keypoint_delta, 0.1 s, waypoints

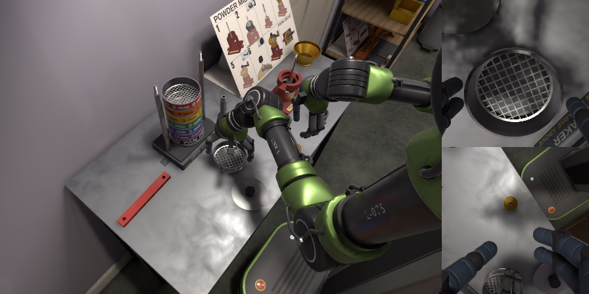R 240 632 513, 0 100 0, 36 0 -93, 38, tips 0 -28 145, 12 27 147, -12 27 147. L 42 744 492, 0 100 0, -99 0 13, 110, tips 0 64 145, 12 -63 147, -12 -63 147. Base. Camera 785, 2 82 57, 100 -2 0

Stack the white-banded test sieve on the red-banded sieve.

R500500500498500504502500496t500500500i500499500m500500499 L500513500512500500488499501t500492500i500506500m500507500 B499500500
